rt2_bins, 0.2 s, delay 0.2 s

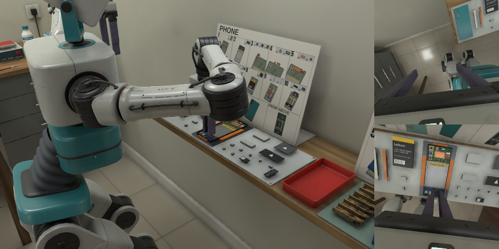R 389 -177 36, 0 0 -100, 17 -99 0, 13. L 235 282 218, 0 0 -100, 0 -100 0, 128. Base. Camera -88 -1009 569, 38 79 -47, 89 -45 -4

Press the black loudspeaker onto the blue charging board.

0 132 93 128 128 128 128 167 128 128 128 128 128 128 0 128 128 128
